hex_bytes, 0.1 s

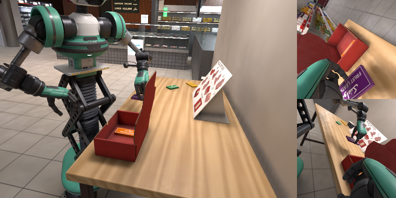R -328 350 673, 16 98 14, 76 -21 61, 31, tips 15 24 124, 21 70 126, 4 70 125, -13 71 122, -27 72 109. L -18 373 916, 25 97 -5, 25 -1 97, 30, tips 15 -15 124, 16 -76 125, 6 -45 63, -10 -42 56, -22 -41 51. Base. Camera 487, 2 39 92, 100 -4 0

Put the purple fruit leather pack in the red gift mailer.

800800800800800800AE68008008008008008008008008008008008008008008008386A87D88137F37E4D8E800800800800800800800800800800800800800800800800800800
